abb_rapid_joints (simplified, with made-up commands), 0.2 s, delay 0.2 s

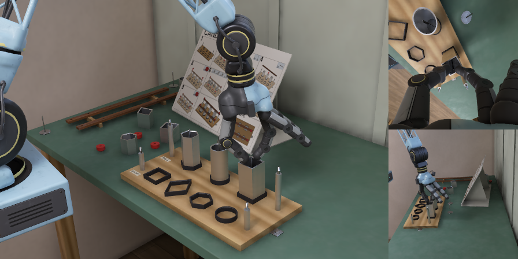R joints -15 26 -36 123 28 32 -15, 599 -151 139, 10 -4 -99, 90 -42 11, 9, tips 0 -17 176, 30 124 157, 0 15 178, -30 125 157. Torso joints 518. Base. Camera -111 -983 719, 50 75 -43, 82 -57 -5
MoveAbsJ [-15.0,26.0,-35.9,122.7,27.6,32.2,-15.0], v10, fine, tool0;
g_MoveTo 8.5;
Set_thumb [0.0,-17.3,176.0];
Set_index [30.3,124.5,157.2];
Set_middle [0.0,14.6,177.6];
Set_ring [-30.3,124.6,156.8];
Set_torso [518.1];
Set_base [0.0,0.0,0.0];

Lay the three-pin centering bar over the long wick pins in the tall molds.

MoveAbsJ [-16.1,24.8,-37.1,122.4,26.1,33.6,-13.7], v30, fine, tool0;
g_MoveTo 8.8;
Set_thumb [0.0,-16.7,176.2];
Set_index [30.3,123.9,157.1];
Set_middle [0.0,14.8,177.7];
Set_ring [-30.3,124.8,156.4];
Set_base [-0.1,0.0,0.0];
